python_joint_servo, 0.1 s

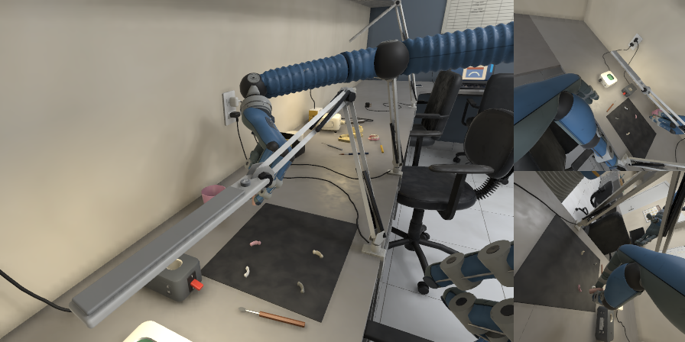R joints 81 42 93 37 138 79 41, 851 -440 131, 51 24 -83, -41 91 1, 0, tips 26 58 198, 29 93 200, 11 70 111, -19 66 98. L joints 141 15 17 107 59 -11 -18, 711 52 312, -8 -80 -59, -89 -21 41, 154, tips 26 17 196, 37 -167 198, 7 -168 200, -22 -169 194. Torso joints 244. Camera 1032 229 505, -25 -88 -41, -96 29 -4
right.servo_j([1.416, 0.726, 1.618, 0.651, 2.415, 1.382, 0.717])
right.gripper.move(0.000)
right.move_thumb(0.026, 0.058, 0.198)
right.move_index(0.029, 0.093, 0.200)
right.move_middle(0.011, 0.070, 0.111)
right.move_ring(-0.019, 0.066, 0.098)
left.servo_j([2.469, 0.270, 0.295, 1.873, 1.022, -0.200, -0.308])
left.gripper.move(0.154)
left.move_thumb(0.026, 0.017, 0.196)
left.move_index(0.037, -0.167, 0.198)
left.move_middle(0.007, -0.168, 0.200)
left.move_ring(-0.022, -0.169, 0.194)
torso.move(0.244)

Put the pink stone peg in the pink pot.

right.servo_j([1.431, 0.759, 1.608, 0.646, 2.399, 1.252, 0.834])
right.move_thumb(0.026, 0.062, 0.197)
right.move_index(0.029, 0.090, 0.199)
left.servo_j([2.469, 0.269, 0.295, 1.873, 1.021, -0.201, -0.308])
